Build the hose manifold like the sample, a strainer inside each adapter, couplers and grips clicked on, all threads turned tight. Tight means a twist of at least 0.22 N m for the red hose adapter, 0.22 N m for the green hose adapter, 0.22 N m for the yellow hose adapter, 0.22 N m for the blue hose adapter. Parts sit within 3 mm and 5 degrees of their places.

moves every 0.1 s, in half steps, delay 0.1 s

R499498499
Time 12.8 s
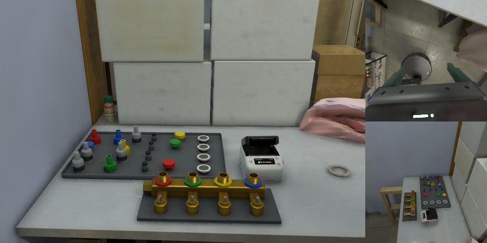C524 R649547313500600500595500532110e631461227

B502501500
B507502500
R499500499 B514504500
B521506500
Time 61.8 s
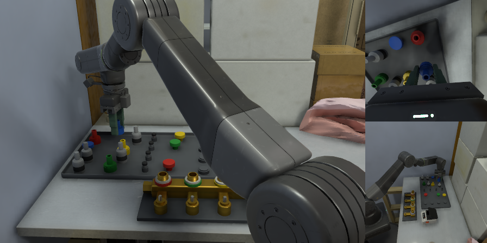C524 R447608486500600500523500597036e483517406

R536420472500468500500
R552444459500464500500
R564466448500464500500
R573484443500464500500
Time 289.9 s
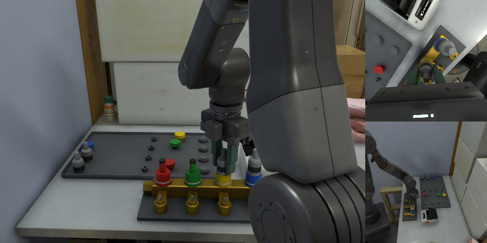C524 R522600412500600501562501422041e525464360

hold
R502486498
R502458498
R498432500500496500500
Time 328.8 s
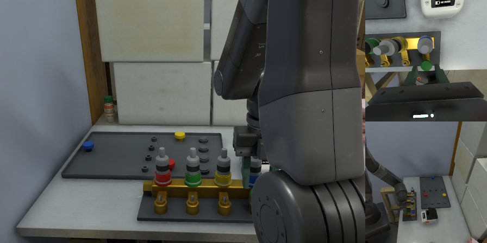C524 R538600396500600500600500501044e533461350

R467416530500484500500
R451436547500484500500
R439462561500482500500
R431484569498482500500
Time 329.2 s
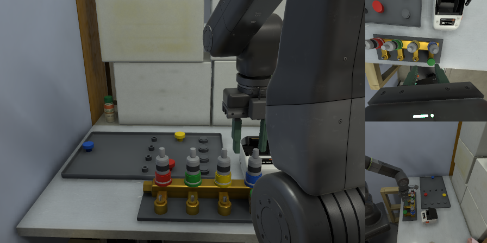C524 R531582402500600501599500513044e536459335

R427502571498484500500
R429514569500484502500
R431522569502482502500
R430526567500482500500
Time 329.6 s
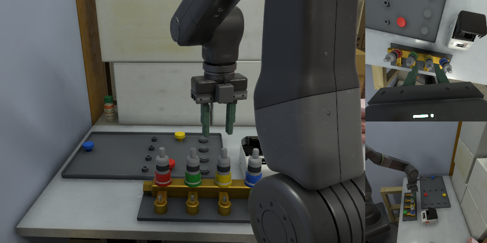C524 R516581417500600500597500526044e529461349

R430530567500482500500
R432534564500482502500
R436538564502484502500
R441546559502484502500
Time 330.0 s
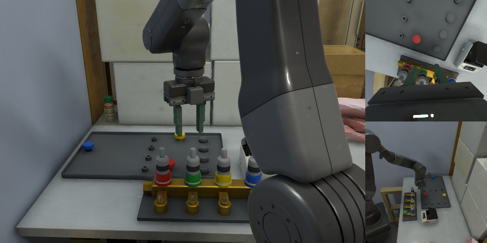C524 R501588432500600500592500539044e518467366

R446556552500484502500
R460558537500486500500
R481550519502490500500
R495532505
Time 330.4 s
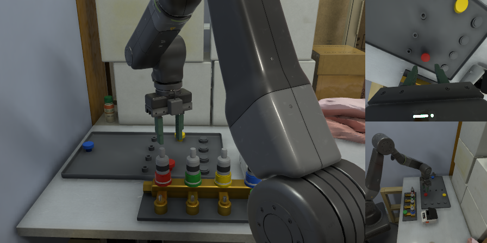C524 R489600444500600499587500549044e508477380

R502514500500498502500
R502502498
hold
hold
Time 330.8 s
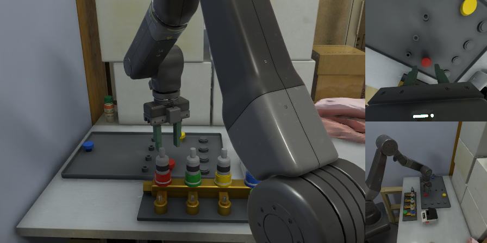C524 R488604444499600500586501551044e506479383

hold
hold
R502498498
hold
R502498498
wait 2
R502520498
R502540498
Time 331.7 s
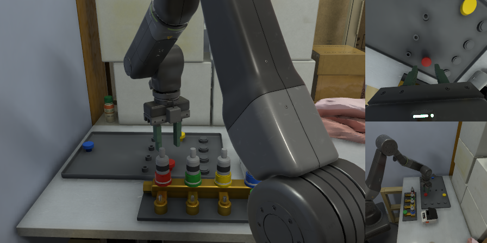C524 R488604444499600500586501551044e506479382

R502550498
R502546498
R502536498
R502524498
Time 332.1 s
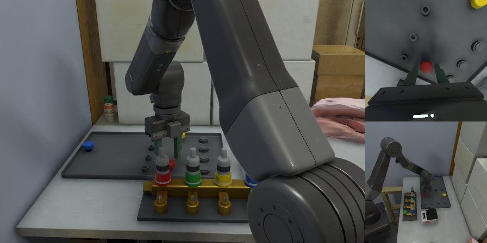C524 R488615444499600500586501551044e503483388

R500510500
R500502500
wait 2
R502500498500500500460
R502500498500500500460
R502498498500500500460
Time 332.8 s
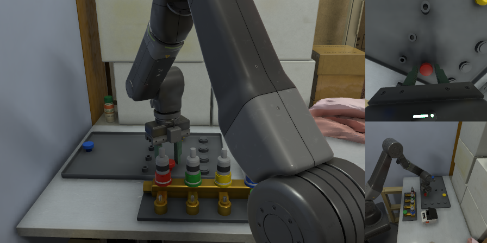C524 R488617444499600500586501551044e502485389

hold
hold
hold
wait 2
R500500500502500500490
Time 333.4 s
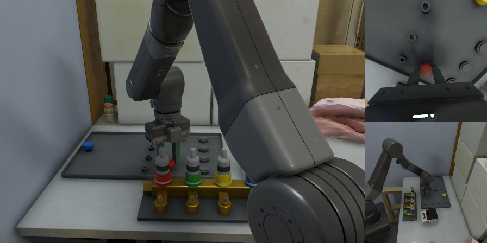C524 R488617444499600500586501551032e502485389

R500498500502500500490
R500484500500500500490
R502458498
R503430495500502500500
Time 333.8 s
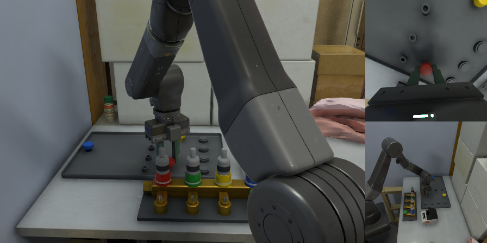C524 R488615444500600500586500551031e502484389

R503410495500506500500
R508402488500510500500
R515400479500514500500
R524408465500518500500
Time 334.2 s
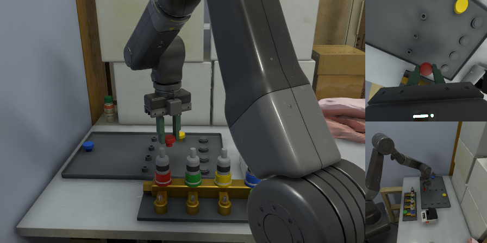C524 R490595442499600500589500547031e508475378

R534422450500518500500
R545442433500518500500
R552462424498518500500
R557480417498518500500
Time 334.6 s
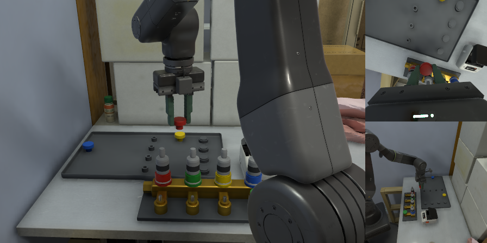C524 R498580430499600501594500534031e519466362

R556496415500518498500
R558506415500520498500
R558510415500520500500
R555524420500518500500
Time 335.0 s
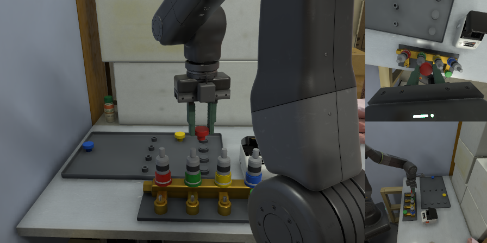C524 R509579414500600501598500521031e528460346

R548544427498518500500
R537564443498518500500
R524580463500518500500
R513580482500514498500
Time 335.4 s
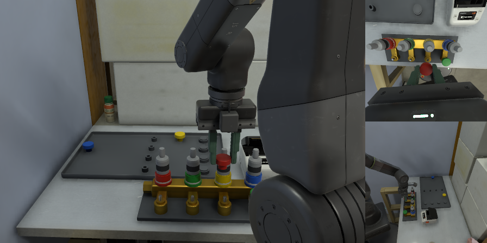C524 R520591397499600500600501506031e532459340

R505564493500510498500
R502538498500506500500
R502514498
R502502498
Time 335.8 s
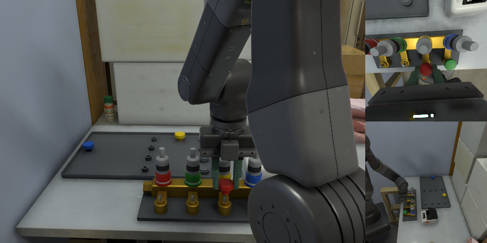C524 R521603396500600500600500499031e525462353

hold
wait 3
R498500502
hold
hold
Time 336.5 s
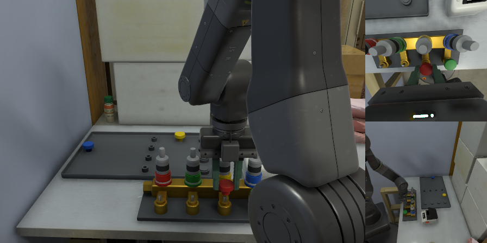C524 R521603396500600500600500499031e525462354

hold
R500506498
R500510498
R500512498
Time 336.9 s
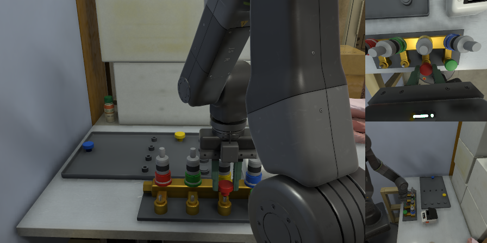C524 R521604396500600500600500499031e524463354

R502512498
R502512500
R500512500
hold
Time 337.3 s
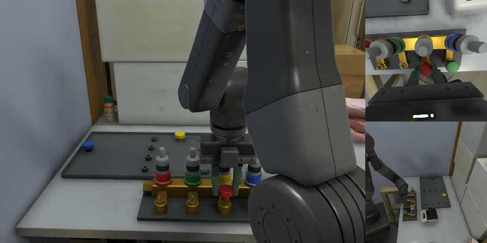C524 R521607396500600500600500499031e523464358

hold
hold
R500502500
R500506500
R500510500
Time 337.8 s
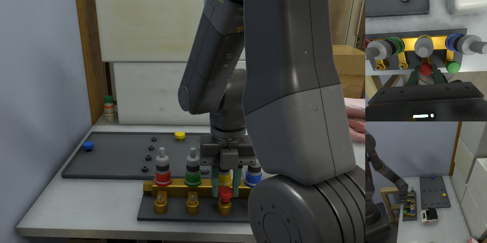C524 R521608396500600500600500499031e522464359

R500514500
R500520500
R500526500
R500534500
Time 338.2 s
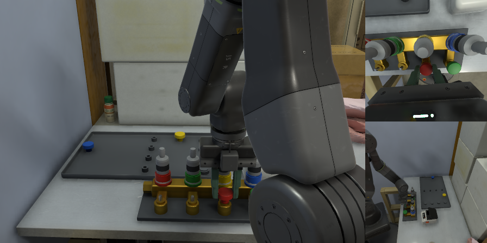C524 R521608396499600500600501499031e521464360

R500540500
hold
R500534500
hold
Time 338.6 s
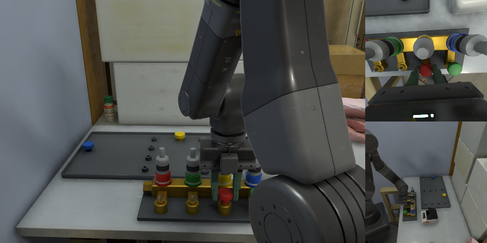C524 R521610396500600501600500499032e520465362

R500528500
R500516500
R500504500
R500494500
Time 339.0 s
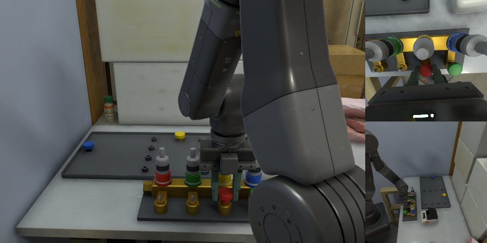C524 R521610396500600501600500499031e521465362

R500486500
R500484500
hold
hold
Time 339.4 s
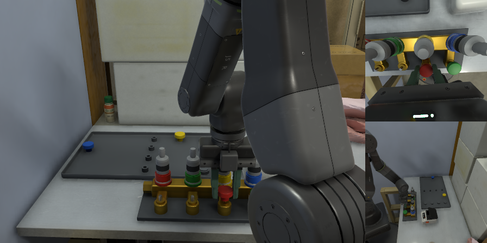C524 R521609396500600500600500499031e521465360

hold
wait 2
R502506500
R500512500
hold
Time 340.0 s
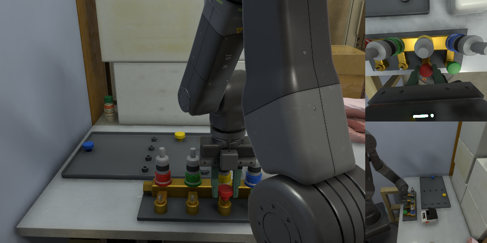C524 R521608396500600500600500499031e522465360

R500502500
hold
hold
R500500500500500500513
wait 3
